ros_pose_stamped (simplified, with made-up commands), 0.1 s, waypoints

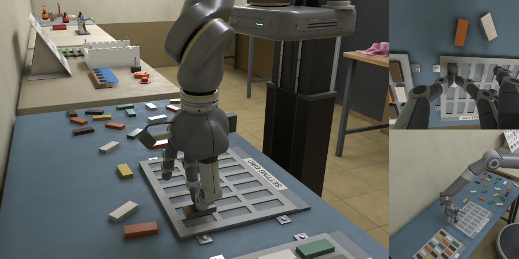R 559 454 61, -5 -8 -100, -12 -99 9, 1, tips 0 -13 176, 30 97 176, 0 11 179, -30 97 176. Base. Camera 842 963 419, -44 -82 -37, -88 47 0
pose: {position: {x: 0.5588, y: 0.4537, z: 0.0610}, orientation: {x: 0.997, y: -0.060, z: -0.021, w: 0.043}}
gripper: {position: 0.0008}
thumb: {thumb_x: 0.0000, thumb_y: -0.0131, thumb_z: 0.1760}
index: {index_x: 0.0303, index_y: 0.0967, index_z: 0.1759}
middle: {middle_x: 0.0000, middle_y: 0.0110, middle_z: 0.1786}
ring: {ring_x: -0.0303, ring_y: 0.0966, ring_z: 0.1759}
base: {forward: 0.0000, left: 0.0000, turn_left: 0.000}

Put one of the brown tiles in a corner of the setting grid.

pose: {position: {x: 0.5591, y: 0.4536, z: 0.0593}, orientation: {x: 0.997, y: -0.056, z: -0.020, w: 0.042}}
gripper: {position: 0.0000}
thumb: {thumb_x: 0.0000, thumb_y: -0.0058, thumb_z: 0.1728}
index: {index_x: 0.0303, index_y: 0.0968, index_z: 0.1758}
middle: {middle_x: 0.0000, middle_y: -0.0014, middle_z: 0.1731}
ring: {ring_x: -0.0303, ring_y: 0.0968, ring_z: 0.1758}
